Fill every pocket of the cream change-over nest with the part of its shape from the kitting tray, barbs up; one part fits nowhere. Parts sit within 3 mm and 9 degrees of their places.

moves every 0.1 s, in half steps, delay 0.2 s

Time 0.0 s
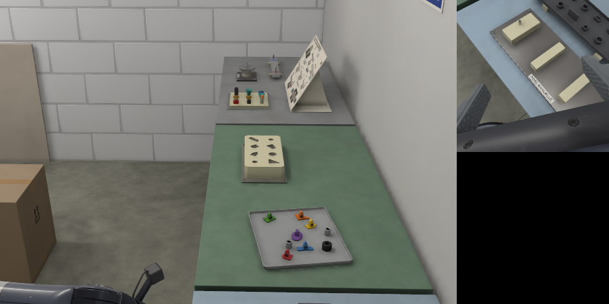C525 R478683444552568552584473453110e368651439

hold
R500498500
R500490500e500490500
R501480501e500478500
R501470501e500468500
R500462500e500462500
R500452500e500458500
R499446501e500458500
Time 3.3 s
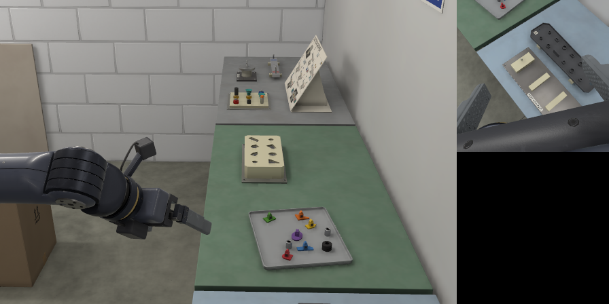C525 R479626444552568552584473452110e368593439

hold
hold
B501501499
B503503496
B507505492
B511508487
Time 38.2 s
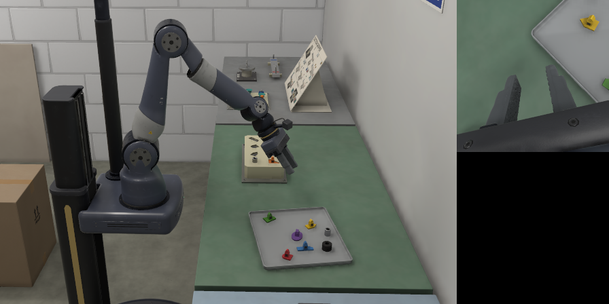C525 R554701638554581480462503408037e460596644

R522508396498518498500
R522512396498518500503
R524514398498518500500
R522518400498516500500
R522526402498514500500
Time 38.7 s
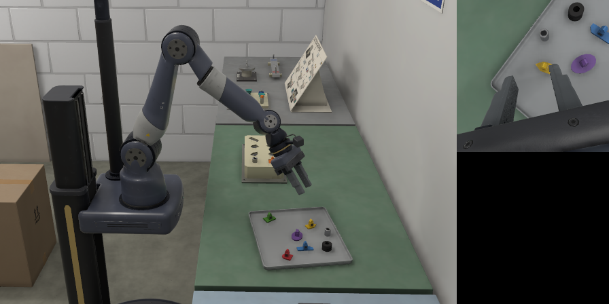C525 R560703609550581470446502416040e467599637

R524534408498512502500
R523540422500510502500
R517542438500506502503
R511536458500504502500
R508526476500502502500
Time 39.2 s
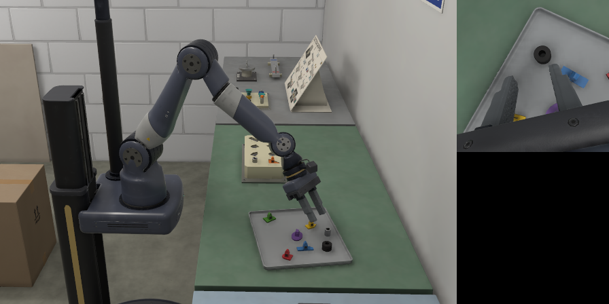C525 R566712584545582464436501423040e479606626

R502514490
hold
R498498500
hold
hold
hold
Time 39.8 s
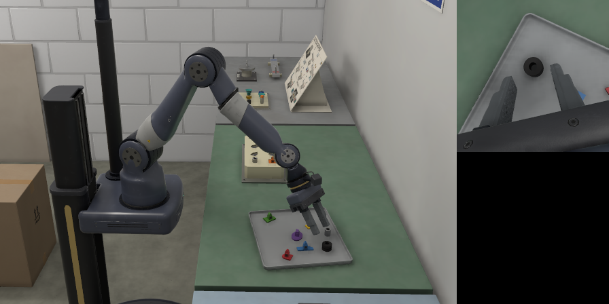C525 R568717579543583464436500424043e484611622

hold
hold
R498500502
hold
R498498502
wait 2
R504506494
R512516490
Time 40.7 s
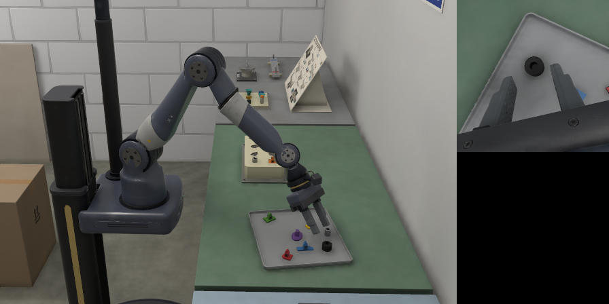C525 R567717579543582464436500424043e484611622

R520528484
R522534482
R516534486
R508528492
R504518498
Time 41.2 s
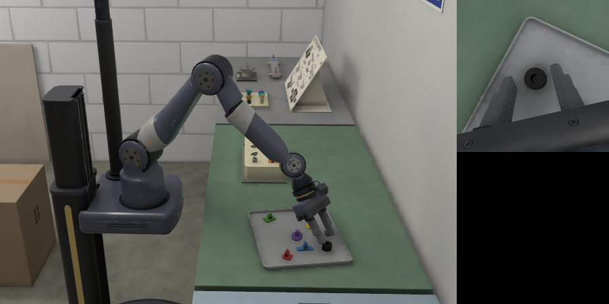C525 R572724576543583464435500424043e490616619

R500510500
hold
hold
hold
R498498500500500500460
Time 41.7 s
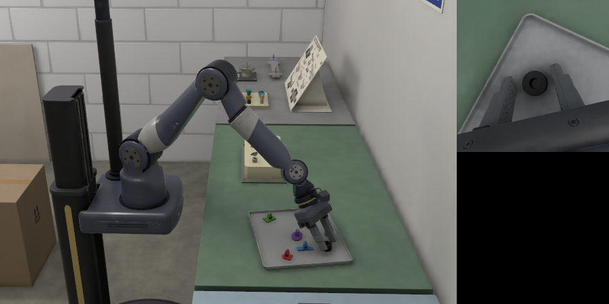C525 R573728575543583464436500424043e493619618

R498498500500500500460
R500498500500500500460
hold
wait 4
R498490500
R498478502
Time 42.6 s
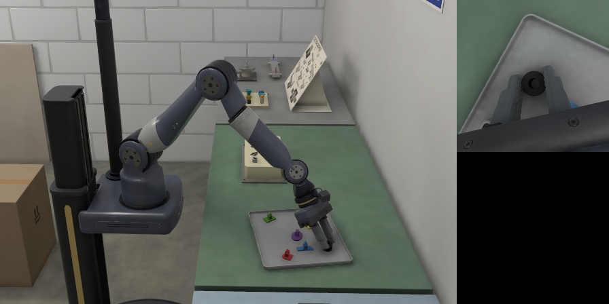C525 R573728575543583464435500424027e493619618

R496460508500500498500
R494444520
R491436540498498496500
R487434558498494496500
R481444576500492498500
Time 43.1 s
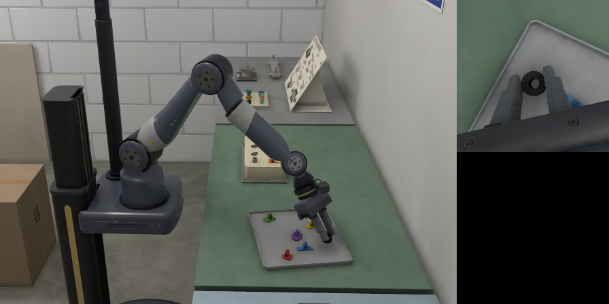C525 R573720577544582464436501424027e489614620

R479456588500490498500
R478466596500488500500
R476472600502486500500
R476478600502484500500
R476482600502484502500
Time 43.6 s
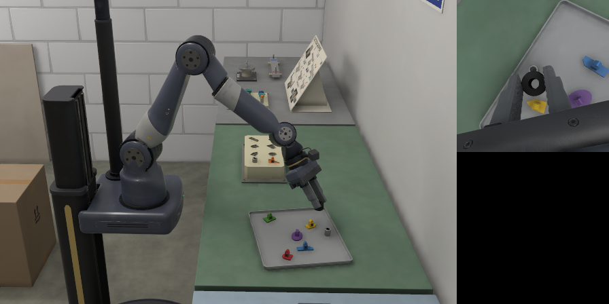C525 R568706599549581466442501419027e477604632

R476486602502484502500
R476488602502484500500
R476490602502482500500
R476492602500482502500
R476494604500480502500
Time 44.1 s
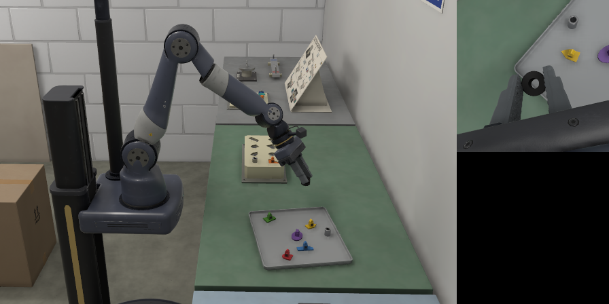C525 R562701628553581475455502411027e467599642

R476494604502480500500
R476498602502480500500
R476500604502480500500
R476500604500480500500
R476502602500480500500
